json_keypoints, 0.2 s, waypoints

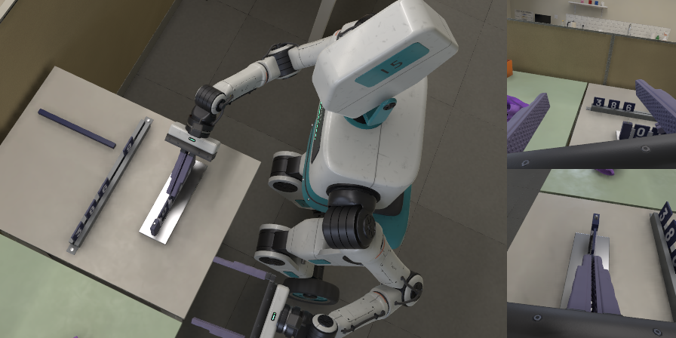R 457 149 81, 19 78 -60, 97 -24 0, 3. L 313 413 250, 99 -16 -7, -13 -95 28, 128. Base. Camera 310 633 1585, -3 -36 -93, -98 -18 10
{"right": {"points": [434.0, 56.2, 152.9, 446.4, 152.1, 80.9, 468.3, 146.5, 80.9]}, "left": {"points": [194.5, 432.1, 258.6, 303.1, 343.0, 270.5, 322.4, 483.9, 229.6]}, "base": [0.0, 0.0, 0.000]}

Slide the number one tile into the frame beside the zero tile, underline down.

{"right": {"points": [434.1, 56.3, 153.1, 435.2, 154.9, 81.0, 479.5, 143.8, 80.9]}, "left": {"points": [194.5, 432.0, 258.7, 303.1, 342.8, 270.7, 322.4, 483.7, 229.7]}, "base": [-0.1, 0.0, 0.000]}
